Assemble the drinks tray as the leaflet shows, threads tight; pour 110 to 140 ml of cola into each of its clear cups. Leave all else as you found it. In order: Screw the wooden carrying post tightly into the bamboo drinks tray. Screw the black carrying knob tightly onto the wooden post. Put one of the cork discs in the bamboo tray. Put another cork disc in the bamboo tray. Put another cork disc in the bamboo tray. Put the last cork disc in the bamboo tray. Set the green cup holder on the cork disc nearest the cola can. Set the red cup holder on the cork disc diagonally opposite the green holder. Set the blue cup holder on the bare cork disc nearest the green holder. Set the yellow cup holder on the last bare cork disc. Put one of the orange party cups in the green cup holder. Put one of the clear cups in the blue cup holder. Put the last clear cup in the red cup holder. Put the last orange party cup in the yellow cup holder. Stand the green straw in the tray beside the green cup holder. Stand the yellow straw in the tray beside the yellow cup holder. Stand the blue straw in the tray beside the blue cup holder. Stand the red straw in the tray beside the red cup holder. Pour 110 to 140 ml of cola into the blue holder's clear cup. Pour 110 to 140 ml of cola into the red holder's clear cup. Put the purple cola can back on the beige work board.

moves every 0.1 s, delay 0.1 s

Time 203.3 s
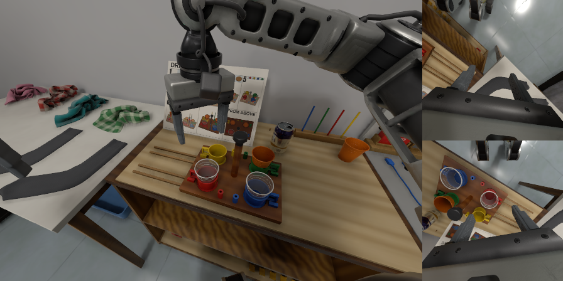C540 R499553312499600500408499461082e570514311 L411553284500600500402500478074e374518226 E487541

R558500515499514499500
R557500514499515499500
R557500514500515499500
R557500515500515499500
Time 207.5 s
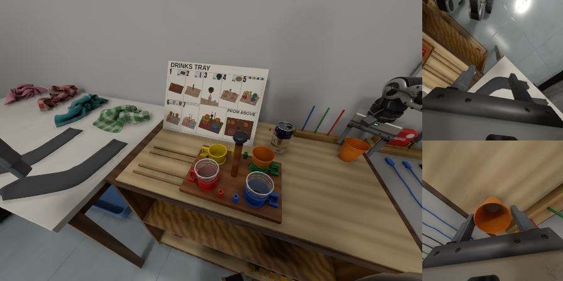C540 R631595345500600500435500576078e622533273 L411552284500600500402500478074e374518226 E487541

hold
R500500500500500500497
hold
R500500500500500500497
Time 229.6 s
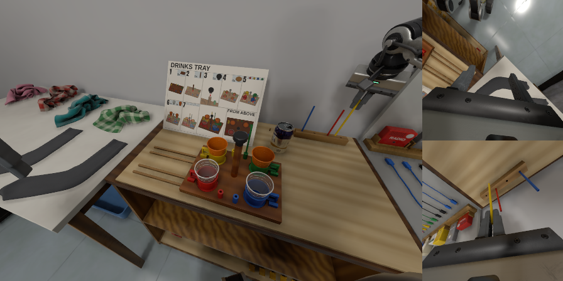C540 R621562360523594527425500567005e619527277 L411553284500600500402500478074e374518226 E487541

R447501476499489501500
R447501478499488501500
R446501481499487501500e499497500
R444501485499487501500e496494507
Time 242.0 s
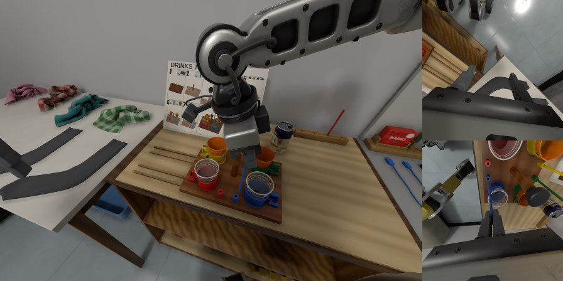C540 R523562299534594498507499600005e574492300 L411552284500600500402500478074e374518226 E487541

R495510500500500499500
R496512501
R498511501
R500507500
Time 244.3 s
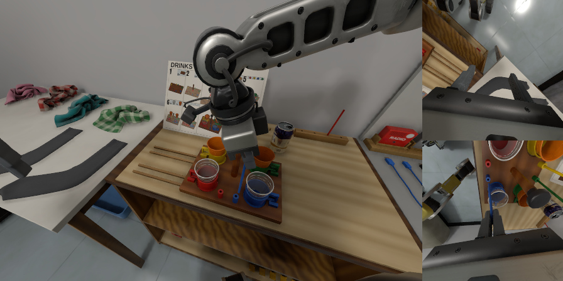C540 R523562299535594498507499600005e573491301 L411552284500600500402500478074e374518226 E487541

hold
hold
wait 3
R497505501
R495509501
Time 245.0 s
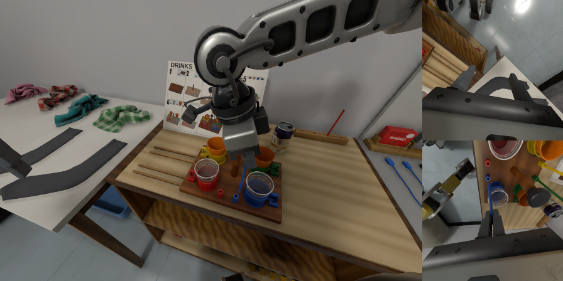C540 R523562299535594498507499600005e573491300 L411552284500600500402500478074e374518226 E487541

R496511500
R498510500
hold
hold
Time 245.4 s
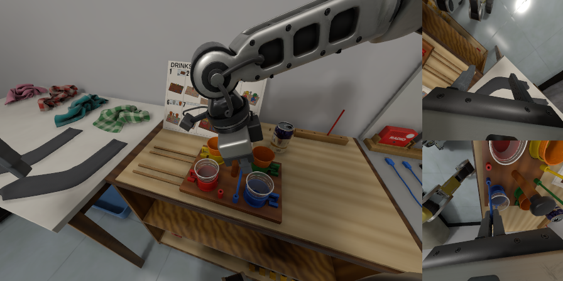C540 R521567299535594498507499600005e571493302 L411552284500600500402500478074e374518226 E487541

R500500500
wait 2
R499500500
R499501500
R499502500
R500503500
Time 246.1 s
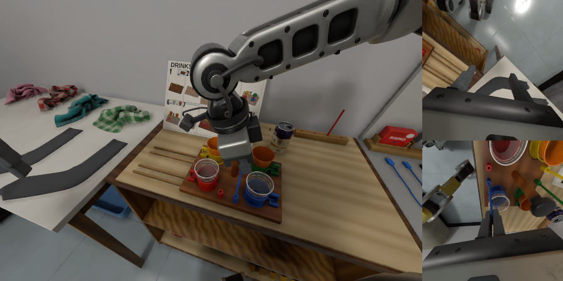C540 R521567299535594498507499600005e571493302 L411552284500600500402500478074e374518226 E487541

R500503500
R500504500
hold
hold
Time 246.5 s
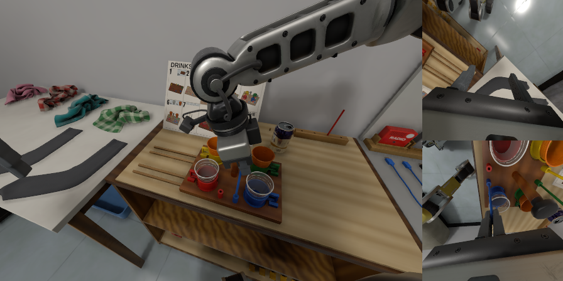C540 R521568299535594498507499600005e570494303 L411552284500600500402500478074e374518226 E487541

hold
R500505500
R500510500
R500513500
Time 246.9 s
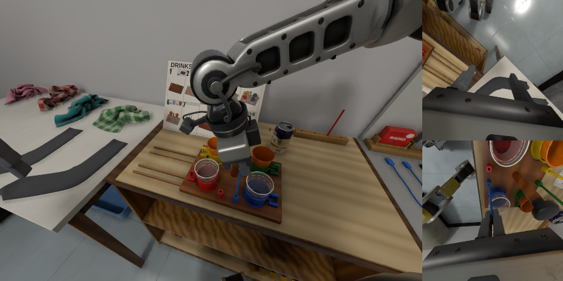C540 R521569299535594498507499600005e570494303 L411552284500600500402500478074e374518226 E487541

R500512500500500500511
R500507499
hold
R500500500
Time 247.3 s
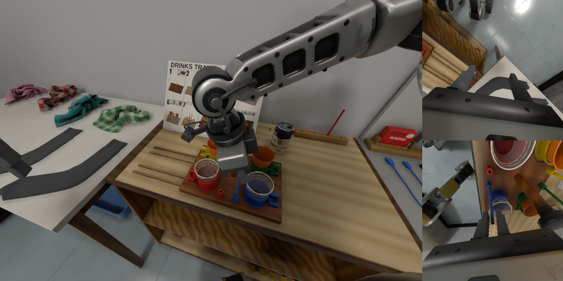C540 R521574299535594498507500600016e569497305 L411552284500600500402500478074e374518226 E487541

hold
hold
R500493500
R500484500500500500512
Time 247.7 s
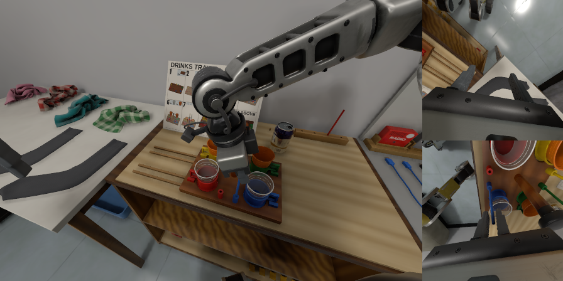C540 R521574299535594498507499600016e569497305 L411552284500600500402500478074e374518226 E487541

R501473501e506486491
R502467502500499500500e509484488
R509469506500498500500e515490489
R518477512499497500500e523497491
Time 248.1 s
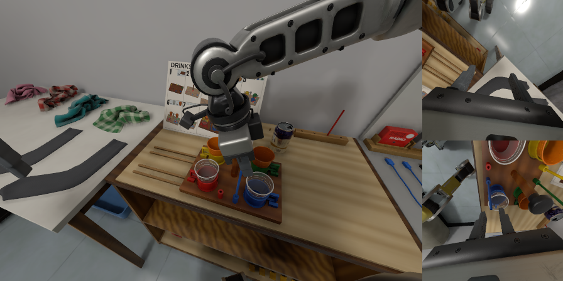C540 R522563300535594499506499600028e572492301 L411553284500600500402500478074e374518226 E487541

R530490521499495500500e532504491
R540500527500493500500
R545504530500492500500
R546504531500491499500
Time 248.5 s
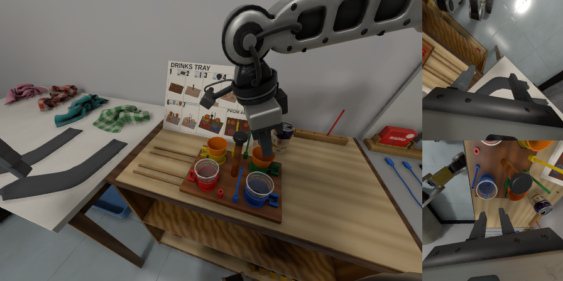C540 R534558308534594500499500600028e585493297 L411553284500600500402500478074e374518226 E487541

R546504532501490499500
R546505533501489500500e532517483
R546505533500489500500
R546504533500488499500
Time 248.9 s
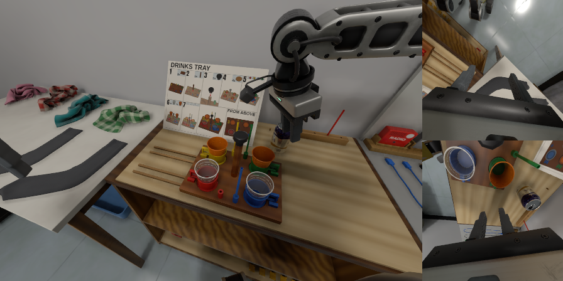C540 R554560322533594505484500599028e602502290 L411553284500600500402500478074e374518226 E487541

R546505532501488499500
R546505533501488500500
R546504533500488500500
R546504533500488499500e511510489
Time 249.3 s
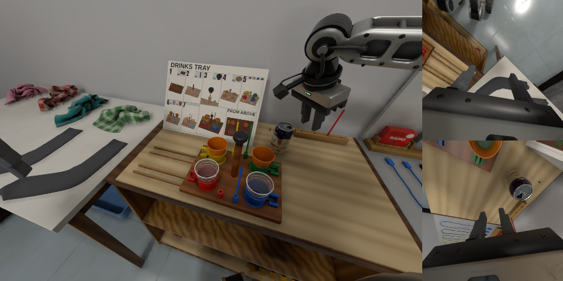C540 R574562336532594511467500594028e612510283 L411553284500600500402500478074e374518226 E487541

R546504533501489499500e508507491
R546504533501489500500e506507494
R546504533501489500500
R546504533501490499500
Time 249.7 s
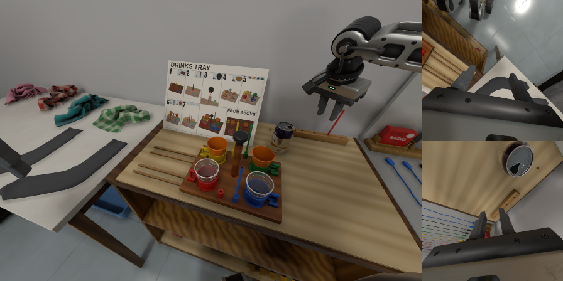C540 R595563350529594516451500587028e616514279 L411552284500600500402500478074e374518226 E487541

R545504533501491499500
R544504533501491500500
R542504531501492500500
R538503528501494499500
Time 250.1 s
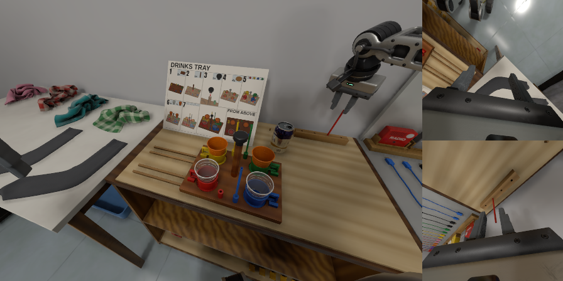C540 R615565363527594520440500580028e615516282 L411552284500600500402500478074e374518226 E487541

R527501521501496499500
R516500514
R507500508501499500500
R502500503
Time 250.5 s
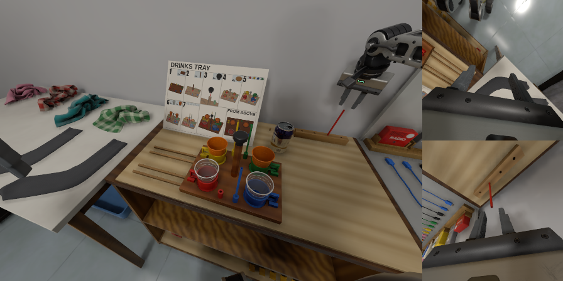C540 R627566372526594522435500576028e610517288 L411552284500600500402500478074e374518226 E487541

hold
hold
hold
R500506500
R500513500
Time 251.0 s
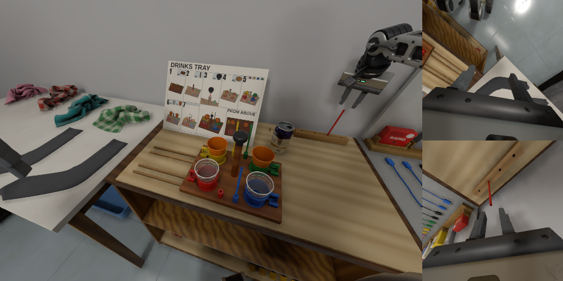C540 R628566373525594523434500575028e610517288 L411552284500600500402500478074e374518226 E487541

R500521500
R500525500
R500522500
R500514500
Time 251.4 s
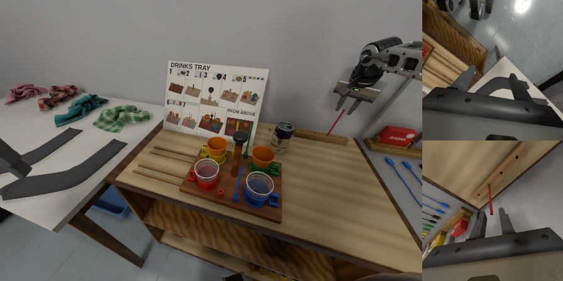C540 R628575373526594522434500575028e610519289 L411552284500600500402500478074e374518226 E487541

R500507500
hold
hold
R500499500500500500472
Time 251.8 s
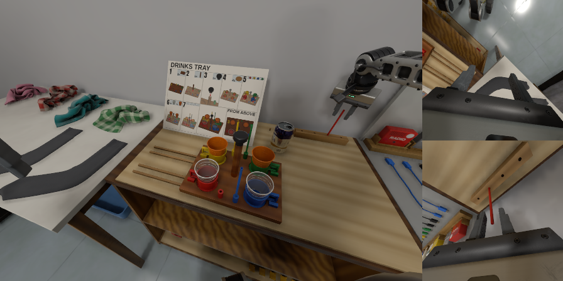C540 R628579373526594523434500575028e611521289 L411552284500600500402500478074e374518226 E487541

hold
R500500500
hold
hold
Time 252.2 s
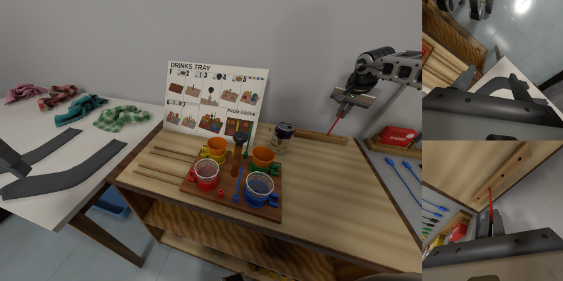C540 R628578373526594523434500575005e611521289 L411552284500600500402500478074e374518226 E487541

hold
R500493500
R500484500
R499470500
R497458498
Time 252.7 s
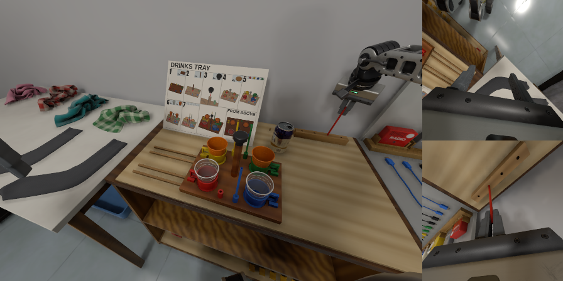C540 R628574373526594523434500575005e611520288 L411552284500600500402500478074e374518226 E487541

R489453494
R480455488
R468467481
R459479476
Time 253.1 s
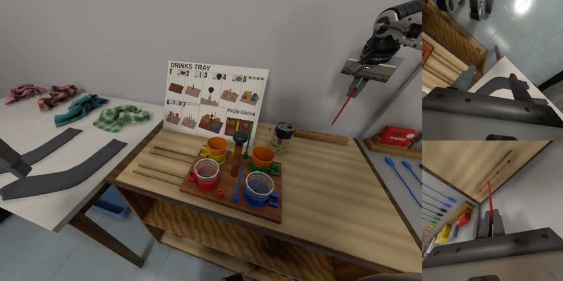C540 R622554369526594523434499575005e611514286 L411553284500600500402500478074e374518226 E487541

R454490474
R452498472
R451501471e504497493
R450501471
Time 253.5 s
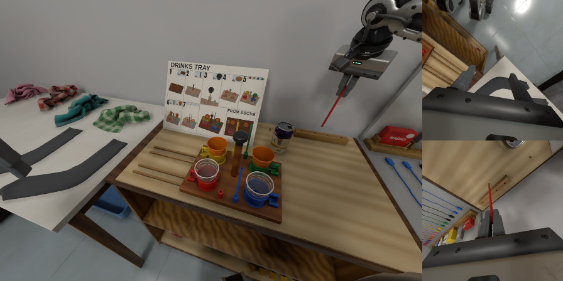C540 R601550357526594523434500575005e615513280 L411552284500600500402500478074e374518226 E487541

R450501471
R450502472
R450502472
R450501471e489487509
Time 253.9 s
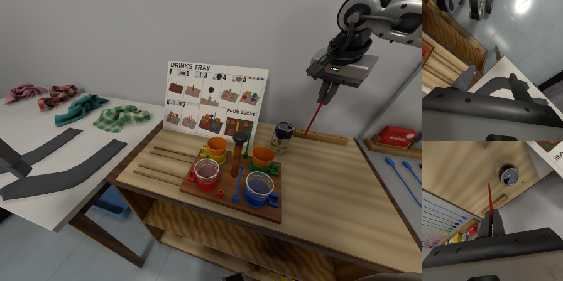C540 R580550345526594523434500575005e615511280 L411553284500600500402500478074e374518226 E487541

R450501471e485483511
R450501471
R450502471
R450502471
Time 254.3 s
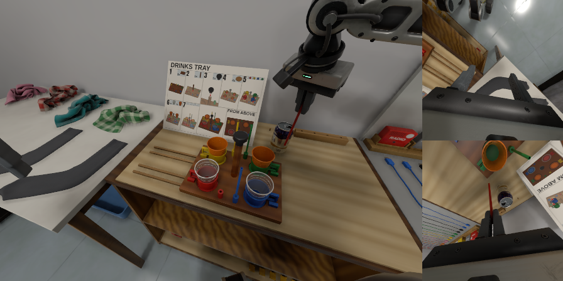C540 R558550333526594523434499575005e609505285 L411553284500600500402500478074e374518226 E487541

R449502471e468480518
R449502471e464478517
R450501471e460479516
R450501471e457481515
